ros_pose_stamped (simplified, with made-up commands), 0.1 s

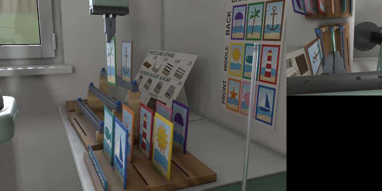R 441 -121 331, -1 -7 -100, -100 -4 1, 2. Base. Camera 226 -974 348, 35 91 -22, 93 -35 0
pose: {position: {x: 0.4410, y: -0.1209, z: 0.3310}, orientation: {x: 0.720, y: -0.693, z: 0.020, w: 0.029}}
gripper: {position: 0.0017}
base: {forward: 0.0000, left: 0.0000, turn_left: 0.000}

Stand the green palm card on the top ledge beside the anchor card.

pose: {position: {x: 0.4550, y: -0.0702, z: 0.3426}, orientation: {x: 0.722, y: -0.691, z: 0.022, w: 0.032}}
gripper: {position: 0.0000}
base: {forward: 0.0001, left: 0.0000, turn_left: 0.000}
